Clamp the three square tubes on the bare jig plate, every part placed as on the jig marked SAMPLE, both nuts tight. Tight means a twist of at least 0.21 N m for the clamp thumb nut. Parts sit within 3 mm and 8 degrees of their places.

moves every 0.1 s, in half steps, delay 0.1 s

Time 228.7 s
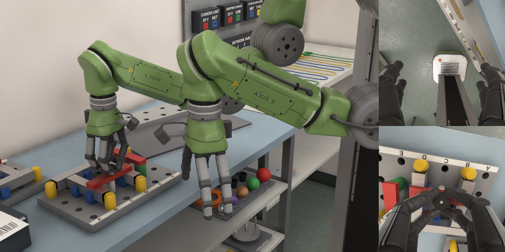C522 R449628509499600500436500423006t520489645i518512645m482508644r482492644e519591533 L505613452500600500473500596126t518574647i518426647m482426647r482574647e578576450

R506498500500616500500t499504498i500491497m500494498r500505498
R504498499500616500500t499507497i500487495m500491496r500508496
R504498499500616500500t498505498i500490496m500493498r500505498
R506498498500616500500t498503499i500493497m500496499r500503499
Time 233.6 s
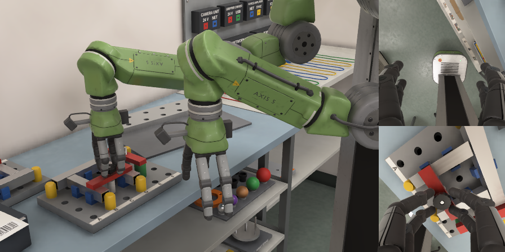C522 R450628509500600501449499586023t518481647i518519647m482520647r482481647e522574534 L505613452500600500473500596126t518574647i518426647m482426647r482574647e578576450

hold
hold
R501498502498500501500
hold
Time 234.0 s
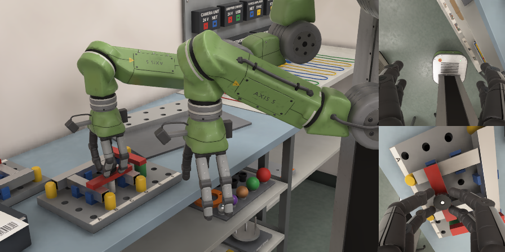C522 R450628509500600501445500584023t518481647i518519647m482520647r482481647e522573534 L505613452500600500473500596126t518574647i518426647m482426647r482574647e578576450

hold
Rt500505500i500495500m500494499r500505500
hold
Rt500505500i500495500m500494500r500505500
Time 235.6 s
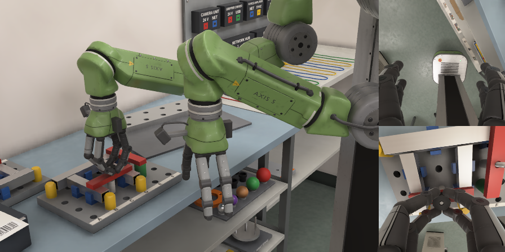C522 R450629509501600500584500555004t519490645i518510645m482508645r482492644e521581534 L505613452500600500473500596126t518574647i518426647m482426647r482574647e578576450

R502498501500618500500t499508497i500487495m500489495r500510496
R502498501502618499500t499506497i500489495m500491496r500508496
R502498501502618499500t499506497i501490496m501492496r501508497
R502498501500620500500t499505498i501492497m501494498r501506498
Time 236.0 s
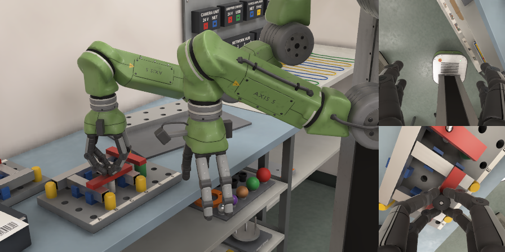C522 R450629509500600500596500470005t519489645i518510645m482509645r482491645e521584534 L505613452500600500473500596126t518574647i518426647m482426647r482574647e578576450

R502498501500620500500t499505498i501493497m501495498r501505498
R502498501500620500500i501493497m501494498r501506498
R502498501500618500500t499505498i501494497m501494498r501505498
R502498501500618500500t499504498i501494497m501495498r501505498
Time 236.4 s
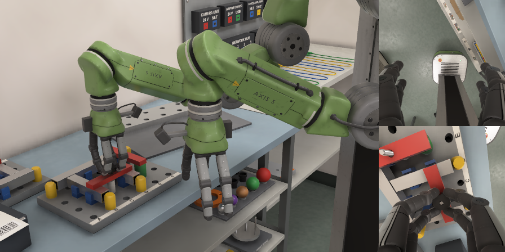C522 R450629509500600500537500407006t519489645i518511645m482509645r482490645e520588533 L505613452500600500473500596126t518574647i518426647m482426647r482574647e578576450

R504500501499618498500i501494497m501495497r501504498
R504498501500618500500i501494497m501495497r501504498
R504498501500620500500t499505498i501493497m501494497r501505498
R504498501500620500500t499507497i501489495m501490496r501508497e496506499
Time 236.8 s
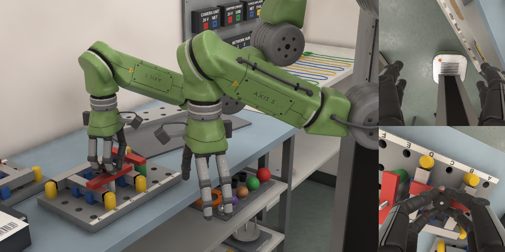C522 R450629509499600500451500413006t519489645i518511645m482510645r482491645e519591533 L505613452500600500473500596126t518574647i518426647m482426647r482574647e578576450

R504498501500618500500t499509496i501486494m501486494r501511495e498498501
R504498499500618500500i501485494m501486494r501511495
R504498499500618500500t499510496i501485494m501486494r501511496
R504498499500620500500t499509496i501486494m501487495r501510496
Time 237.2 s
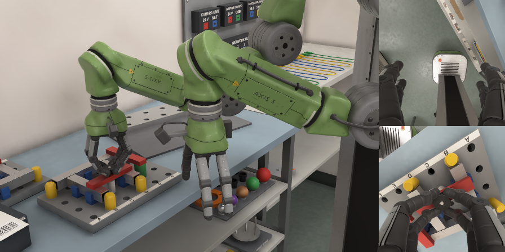C522 R450629509500600501402500482004t519490645i518510645m482509645r482491644e519592533 L505613452500600500473500596126t518574647i518426647m482426647r482574647e578576450

R504498499500620500500t499508497i501487495m501488496r501509497
R502498499500592500500t499507497i501489495m501490496r501507497
R502498499500546500500t499505498i501491497m501492497r501505498
Rt499504499i501494498m501495498r501503499e505490503
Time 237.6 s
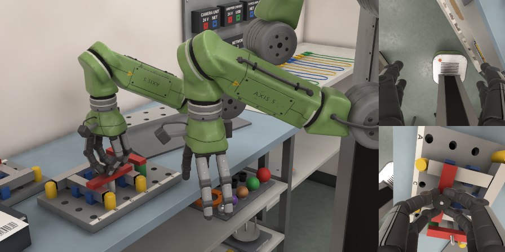C522 R450629509500600501411500545005t519489645i518510645m482509645r482491645e518594533 L505613452500600500473500596126t518574647i518426647m482426647r482574647e578576450

Rt500501500i501498500m501499500r501499501
Ri501498499m501499499r501499500
Rt500501499i501498499m501499499r501499500
Rt499500500i501499500m501499500
Ri500499500m500499500r500501500
Rt500499500i500501500m500501500r500499500
Rt500498500i500501500m500502500r500498500
Rt500497500i500502500m500503500r500497500
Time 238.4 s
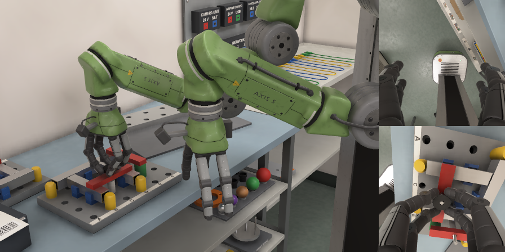C522 R450629509500600501411500545009t519488646i518512646m482511646r482490645e518593533 L505613452500600500473500596126t518574647i518426647m482426647r482574647e578576450

Rt500497500i500503500m500503500r500496500
Rt500494500i500507500m500507500r500492501
Rt500496500i500508500m500508500r500492501
Rm500507501r500493502
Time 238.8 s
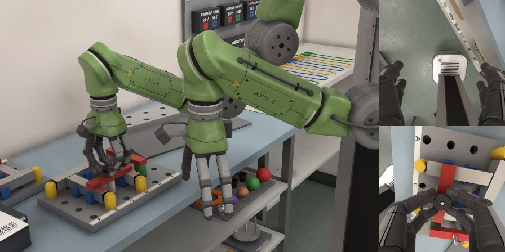C522 R450629509500600501411500545020t519482646i518518646m482517646r482483646e518593533 L505613452500600500473500596126t518574647i518426647m482426647r482574647e578576450

Ri500502501m500503501r500498501
R502498501498476501500t500499501m500500501
R502498501498432501500i500499500
R502498501501400502500i500499500
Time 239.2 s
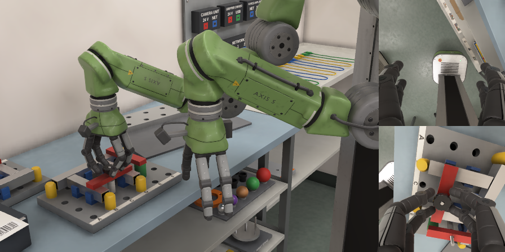C522 R450629509500600500403500523023t519481647i518520647m482520647r482480647e519593533 L505613452500600500473500596126t518574647i518426647m482426647r482574647e578576450

R502498499501388502500
R502498499500388500500
R502498501500388500500
R502500501500388500500
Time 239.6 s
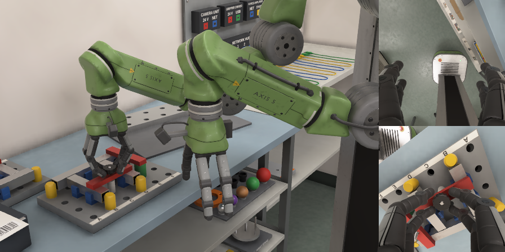C522 R450629509499600500417499444023t519481647i518520647m482520647r482481647e519591533 L505613452500600500473500596126t518574647i518426647m482426647r482574647e578576450

R502500501500388500500
R502498501500390500500
R502498499500390500500
R502498499500390500500
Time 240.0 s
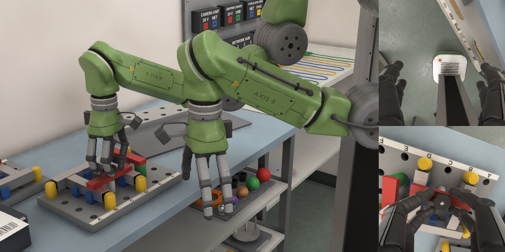C522 R450629509500600499485499401023t519481647i518520647m482520647r482481647e520588534 L505613452500600500473500596126t518574647i518426647m482426647r482574647e578576450

R502498499500388500500
R502500501500388500500
R502498499500388500500
R502498501498390501500
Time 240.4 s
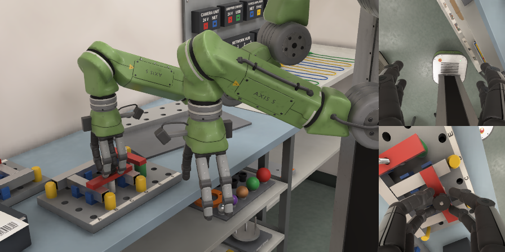C522 R450629509501600500563499423023t519481647i518520647m482520647r482481647e520585534 L505613452500600500473500596126t518574647i518426647m482426647r482574647e578576450

R500498500498388501500
R502500499500388500500
R502498499501388502500
R502498501501388502500
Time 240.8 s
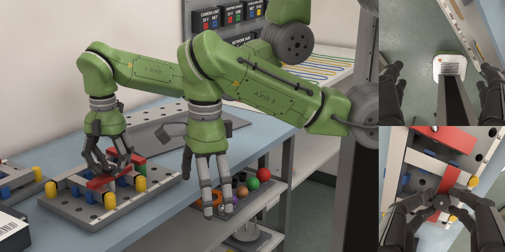C522 R450629509501600500600499495023t519481647i518520647m482520647r482481647e521582534 L505613452500600500473500596126t518574647i518426647m482426647r482574647e578576450

R502498501500390500500
R502498499500388500500
R502498499498388501500
R502498501498388501500
